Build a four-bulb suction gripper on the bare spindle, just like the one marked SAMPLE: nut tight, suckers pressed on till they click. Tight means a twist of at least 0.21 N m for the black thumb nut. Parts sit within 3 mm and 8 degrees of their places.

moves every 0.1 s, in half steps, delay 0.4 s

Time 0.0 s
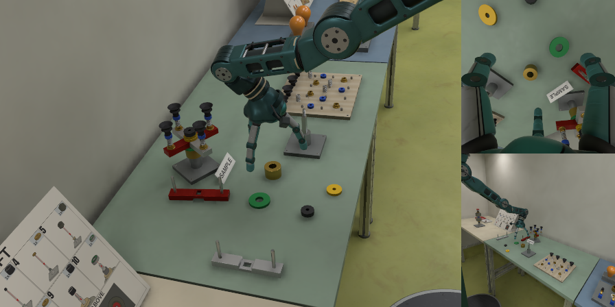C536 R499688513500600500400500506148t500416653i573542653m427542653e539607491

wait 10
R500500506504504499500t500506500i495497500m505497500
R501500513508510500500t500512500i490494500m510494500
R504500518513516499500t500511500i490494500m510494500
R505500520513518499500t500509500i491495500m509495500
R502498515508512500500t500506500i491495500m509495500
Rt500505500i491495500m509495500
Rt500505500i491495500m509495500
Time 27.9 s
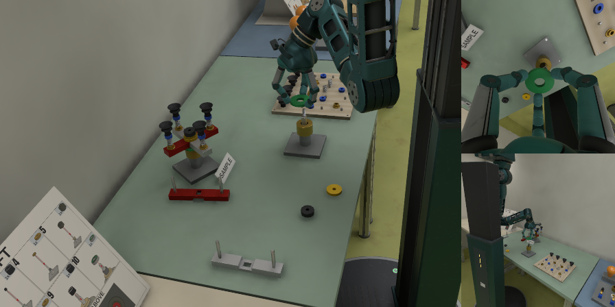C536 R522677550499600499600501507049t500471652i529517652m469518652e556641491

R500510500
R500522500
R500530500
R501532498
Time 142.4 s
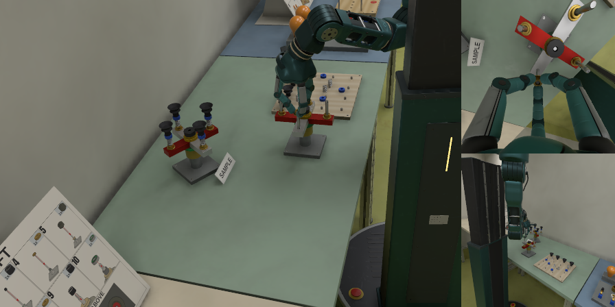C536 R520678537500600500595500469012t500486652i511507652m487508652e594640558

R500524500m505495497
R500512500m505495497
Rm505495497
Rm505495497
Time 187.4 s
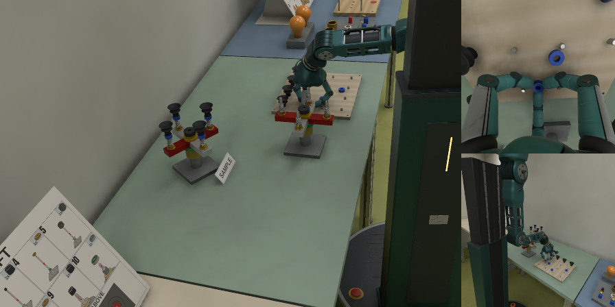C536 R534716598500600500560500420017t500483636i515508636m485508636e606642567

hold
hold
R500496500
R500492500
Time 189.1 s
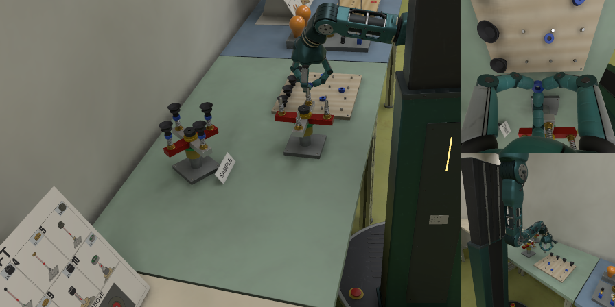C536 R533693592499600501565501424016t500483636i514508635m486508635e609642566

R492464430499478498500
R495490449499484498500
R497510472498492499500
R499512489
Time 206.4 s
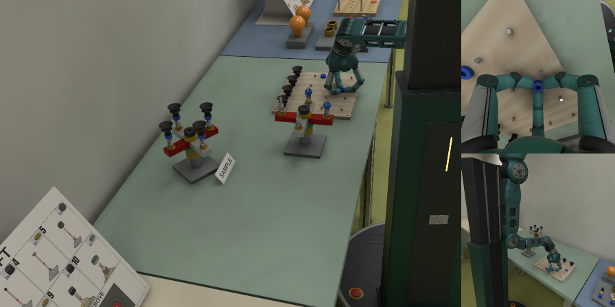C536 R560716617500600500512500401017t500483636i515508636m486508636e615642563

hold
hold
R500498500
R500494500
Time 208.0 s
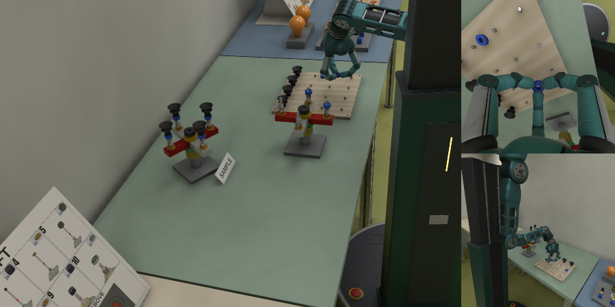C536 R555698610500600501522501402015t500483636i514508636m487508636e617642562

R436460421498468499500
R434462420498468499500
R435466419498468501500
R435468419498466501500t500503498i496496498m504497498
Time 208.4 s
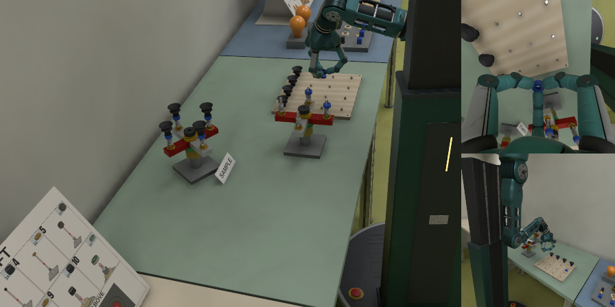C536 R542686594500600501543500410015t500483636i514508636m487508636e614642565

R435472419500466500500i496496498m504497498
R435474419500468500500i496496497
R441478424498470499500i496496497m504497497
R449484435498474501500i496496497m504496497
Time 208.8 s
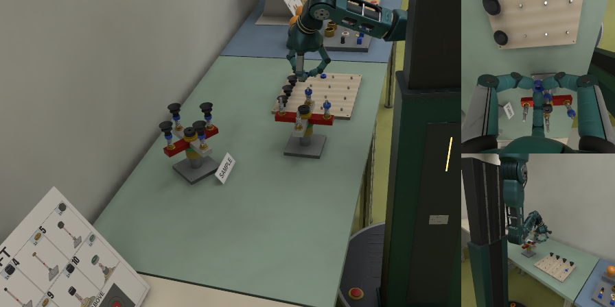C536 R528679577500600500563500422015t500483636i514508636m487508636e603642566

R464496455498482501500i497496497m504496497
R478504473498488499500i497496497m504496497
R491504487i497496497m504496497
R497502497499498502500i497496497m504496497
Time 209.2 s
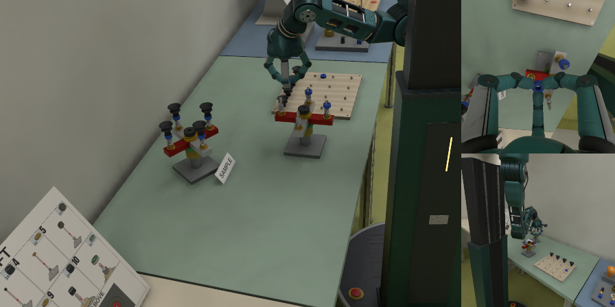C536 R515673561501600501579500439015t500484636i514508636m487508636e590640562

Ri497496497m504496497
R502500501i497496498m504496498
R500500500i497496498m504496498
R499510502i497496498m504496497
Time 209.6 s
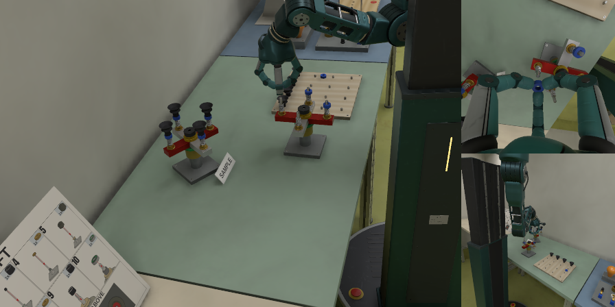C536 R510674556501600500584499445015t500484636i514508636m487508636e585638560

R501520502i496496498m504496497
R501526502i496496498m504496497
R502526501i496496497m503496497
R500520500i496496497m503496497
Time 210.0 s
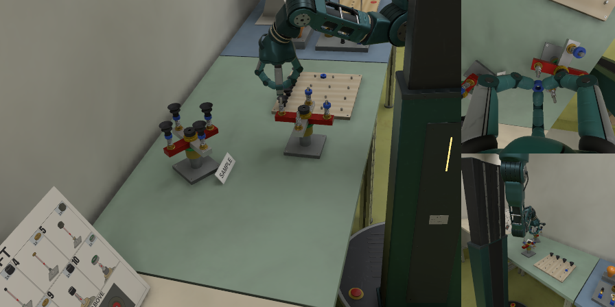C536 R510674556500600500584500445015t500484636i514508636m487508636e586638560

R500514500i496496497m504496497
R500512500i497496497m504496497
R500512500i497496497m504496497
Ri497496497m503496497
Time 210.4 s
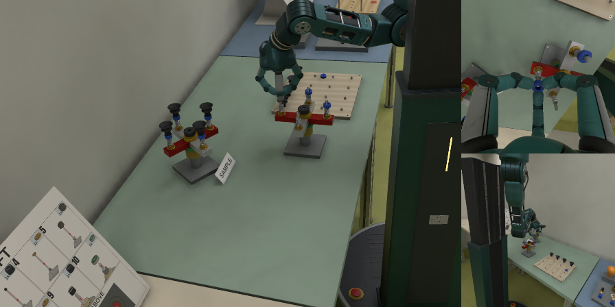C536 R510679556500600500584500445015t500484636i514508636m487508636e587639561

Ri497496497m503496497
Ri497496497m503496497
Ri497496497m504496497
Ri497496498m504496497
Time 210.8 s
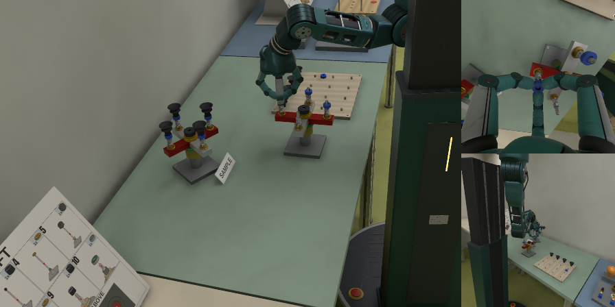C536 R510682556500600500584500445015t500484635i514508636m487508636e588639561

R502506501i497496498m504496497
R502514501i497496498m504496497
R499516502i497496497m504496497
R499512502i497496497m504496497
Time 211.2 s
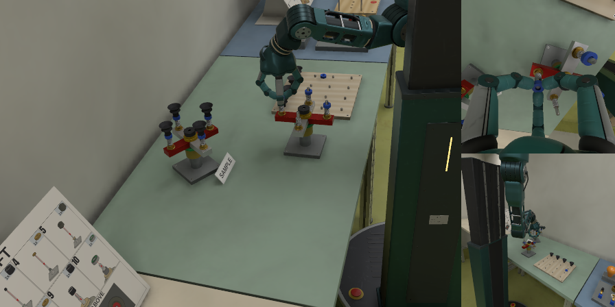C536 R510682556500600500584500445015t500484635i514508635m487508636e588639561

R500506500i497496498m504496498
Ri497496498m504496497
Ri497496498m504496497
Ri497496497m504496497
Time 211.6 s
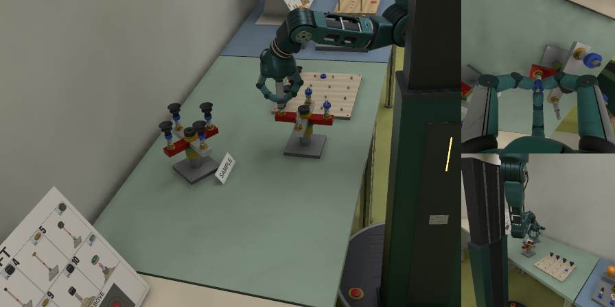C536 R510684556500600500584500445015t500484635i514508635m487508636e588639561

Rt500502499i498497498m503497498
R501500502500504500500t500501500i499499500m501499500
R499500502500506500500t500499500i501500500m499500500
R500500500500506500500t500499500i501501500
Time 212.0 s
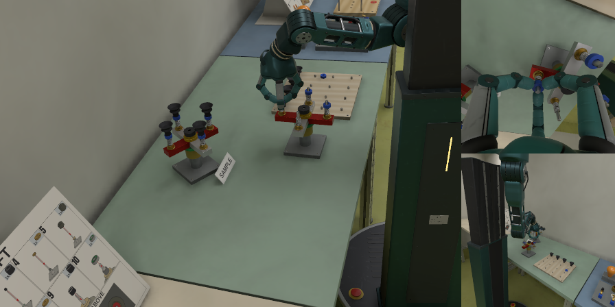C536 R510685556500600500584500445015t500484635i514508636m487508636e588639561

R500496500500504500500t500498500i502501500m499501500
R502480501t500497500i502501500m498501500
R503464505500504500500t500495500i504502500m495503500
R508458523500510500500
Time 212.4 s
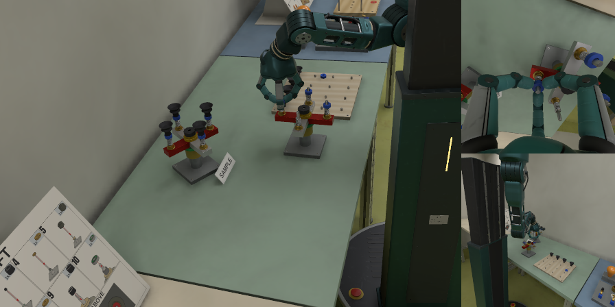C536 R510685556500600500582500443017t500483636i515509636m486508637e588639561

R519462546500518500500i503502500
R534480575500528500500
R541500596500536500500
R545512605501540498500
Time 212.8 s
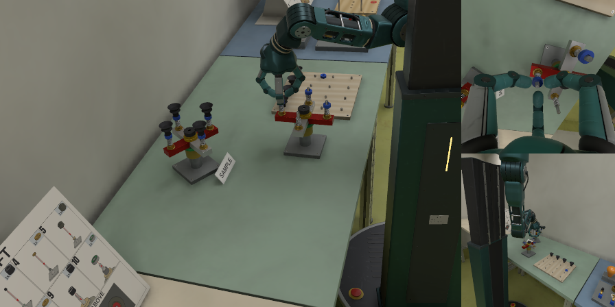C536 R511680557500600500580500440025t500478636i518510636m482510636e587639561

R545516605501540498500
R545520603500540500500
R546524601502540501500
R544526601502540499500
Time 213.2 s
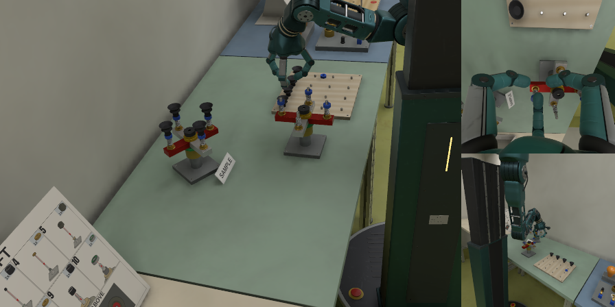C536 R518677574499600500565500424029t500477636i520512636m480511637e591640564

R544528601502540499500
R543530602502540501500
R544534601502538501500
R542536598502538499500
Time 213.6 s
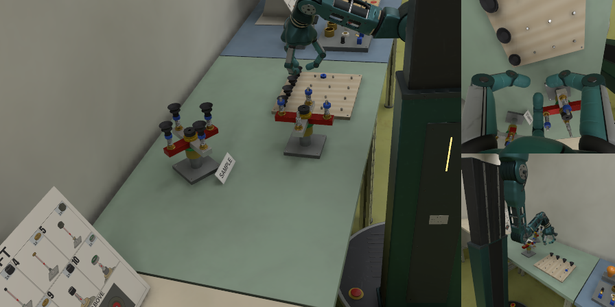C536 R528681596500600499540500408029t500477636i520512636m480511637e597641568

R540540598502538499500
R539546595502536501500
R537552593502534501500
R531558579502530501500
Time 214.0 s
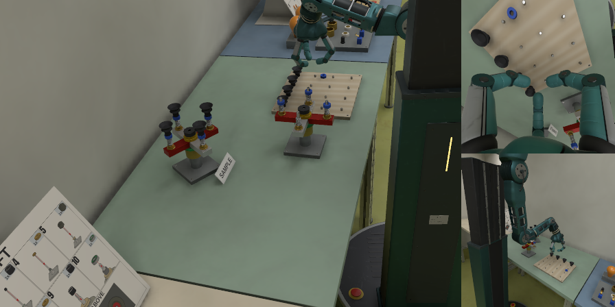C536 R538688617500600499512499401029t500477636i520512636m480511637e599641571

R523560560502524499500
R514554535502514499500
R505540514
R499522502
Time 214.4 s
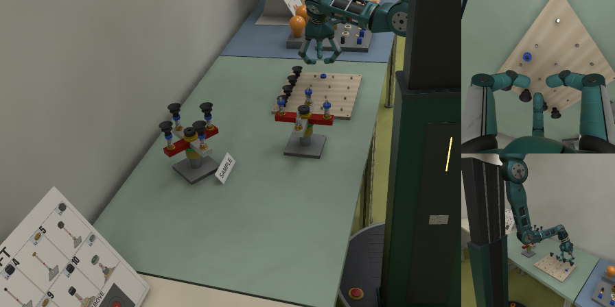C536 R547698637500600499486499401029t500477636i520512636m480511637e596640577

hold
hold
hold
R501512498
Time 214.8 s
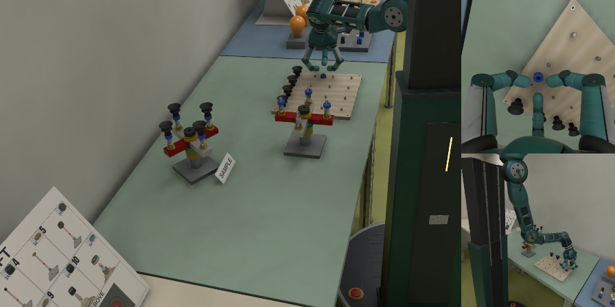C536 R550709643500600500477500403029t500477636i520512636m480511637e593639582

R501524498
R498530499
R498528499
R501522498
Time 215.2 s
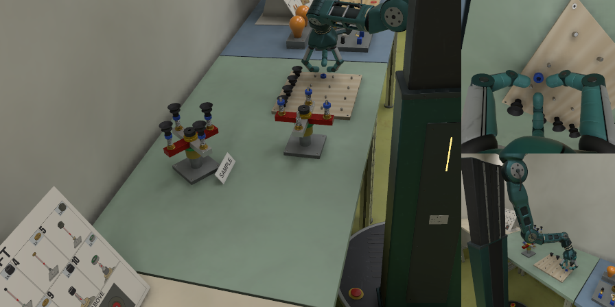C536 R549709643500600500477500403029t500477636i520512636m480511637e593639582

R500514500
hold
hold
Rt500503501i498499501m502499501
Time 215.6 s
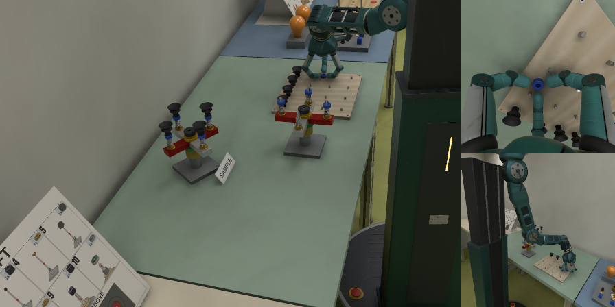C536 R549715643500600500477500403029t500477636i520512636m480511637e592639583

Rt500505501i496498501m504498501
Rm504498500
Rt500504500i496497500m505497500
Rt500504500i495497500
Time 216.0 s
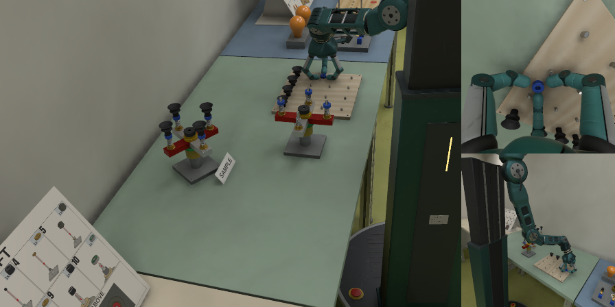C536 R549716643500600500477500403029t500477636i520512636m481511636e592638583

Rt500499500i499499500m501500500
Rt500500499i497498498m503499498
Rt500502497i496497496m505497496
hold
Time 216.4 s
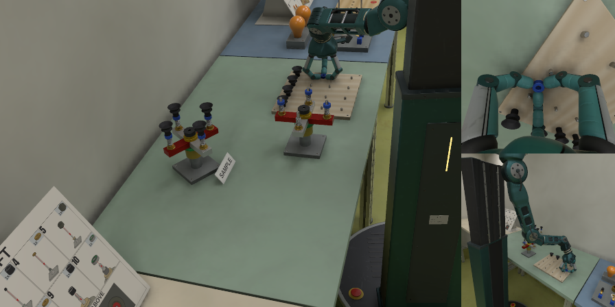C536 R549716643500600500477500403018t500483637i516509637m485509637e592639583

Rt500504499i496497498
Rt500503499
hold
hold
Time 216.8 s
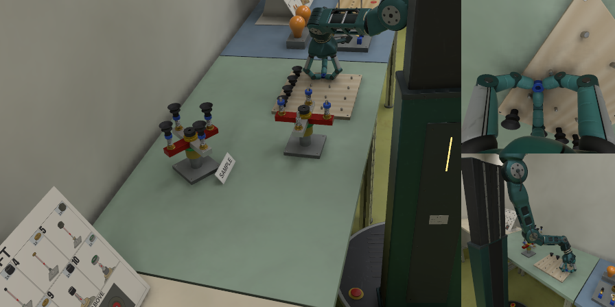C536 R549716643500600500477500403016t500483635i514508635m486508635e592639583

R500498500m504497498
R500494500
R500490500
R501484498
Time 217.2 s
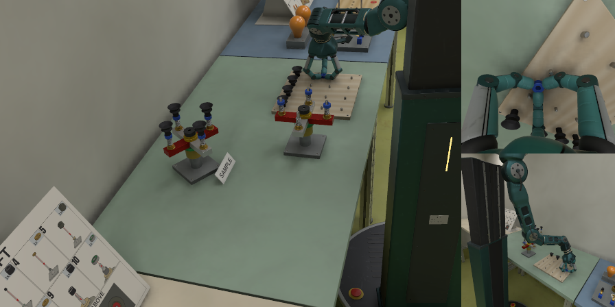C536 R549716643500600500477500403016t500483636i514508636m487508635e592639583

R501474498
R500460494500498500500
R494446476498490499500
R488436453498482499500
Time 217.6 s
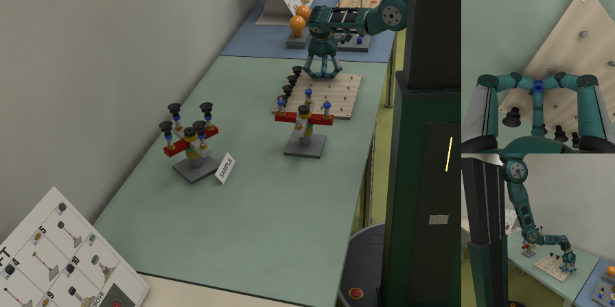C536 R549715643500600500477500403016t500483636i514508636m487508636e592639583

R483434431500474500500
R479436416500468500500
R476444405498464499500
R475450400498464499500
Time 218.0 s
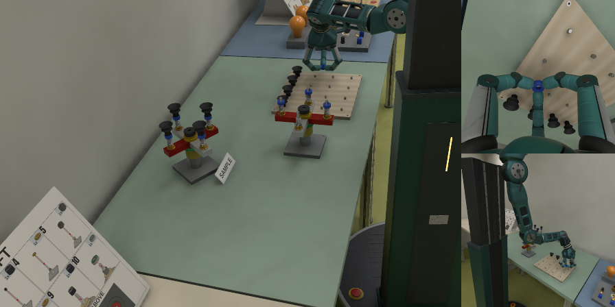C536 R548705639500600500482500402016t500483636i514508636m487508636e594640580

R473456398498462499500i496497497m503497498
R473460398498460499500
R474464396498460499500
R472466393498460501500
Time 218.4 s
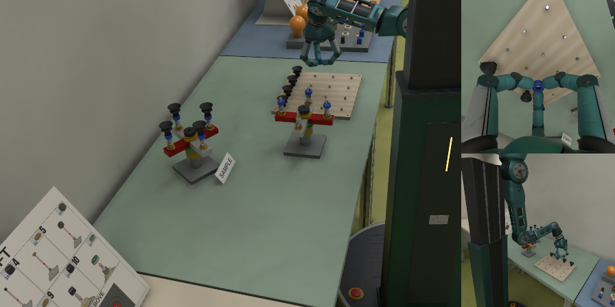C536 R543692621500600500505500400016t500483636i514508636m487508636e601642572

R470468393498460501500
R470470393498460499500
R470472393498460499500
R470474393498458499500
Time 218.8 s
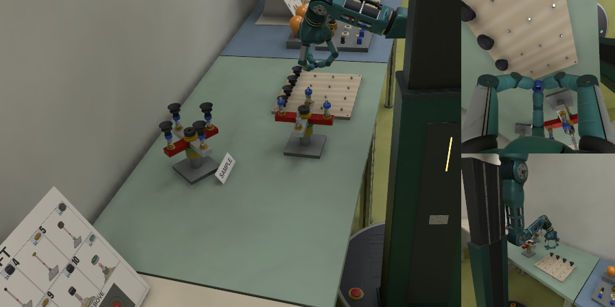C536 R538683599500600501533501406016t500483636i514508636m487508636e605642567

R471476391498458499500
R472476389498460499500
R472480389498460499500
R471484391498458499500
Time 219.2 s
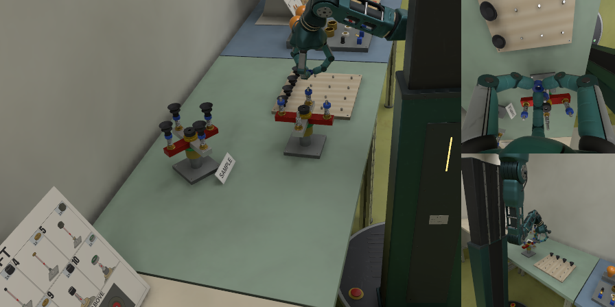C536 R531677577500600501559501419016t500483636i514508636m487508636e604642566

R473490398498462499500
R476496411498468501500i496496497m503497498
R483506438498476501500i496496497m503497498
R491516464498486499500i496496497m503497498
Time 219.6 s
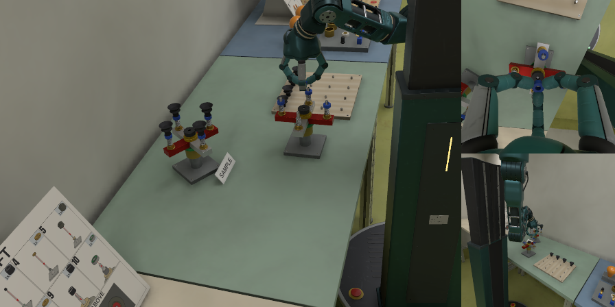C536 R525672554500600501581500441016t500483636i514508636m487508636e598641562

R495512486i496496497m503497498
Ri496496497m503497498
Ri496496498m503496498
Ri496496498m503496498
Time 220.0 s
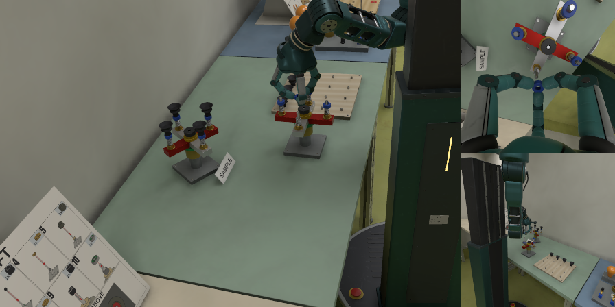C536 R520673538500600501591500459016t500483636i514508636m487508636e592640557

R500502500i496496497m503496497
R500510500i496496497m503496498
R499520502i496496497m503496498
R499526502i496496497m503496498
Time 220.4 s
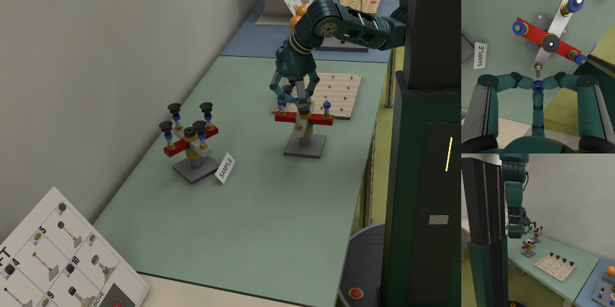C536 R520674537500600500592500460016t500483636i514508636m486508636e591640556

R499528502i496496497m503496497
R500522500i496496497m503496497
R500516500i497496497m503496497
R502512501i497496497m503496498
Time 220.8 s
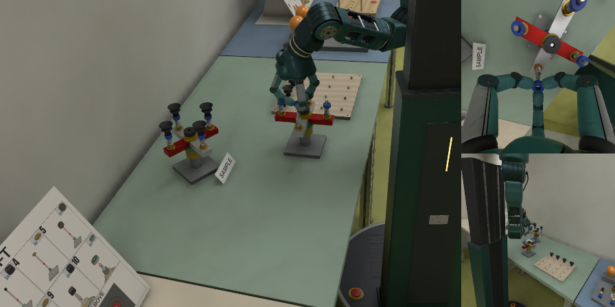C536 R520677537500600500592500460016t500483636i514508636m486508636e592640557

R502510501i497496497m503496498
R500506500i497496497m503496498
Ri497496497m503496497
R500500500i497496497m503496497
